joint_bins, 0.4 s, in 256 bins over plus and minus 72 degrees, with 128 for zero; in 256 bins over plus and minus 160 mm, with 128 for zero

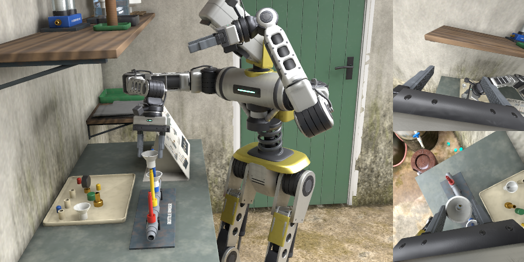R joints 91 44 -83 112 -100 80 38, 466 -116 1031, 31 18 -93, 51 -86 0, 56. L joints 90 31 -29 115 -108 85 29, 431 59 1380, 68 -68 -28, -71 -70 -5, 110. Torso joints 434. Base. Camera 1276 879 1529, -68 -66 -32, -69 73 -3

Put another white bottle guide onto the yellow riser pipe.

120 128 124 128 120 122 129 112 128 128 128 128 128 128 128 255 128 128 128 128
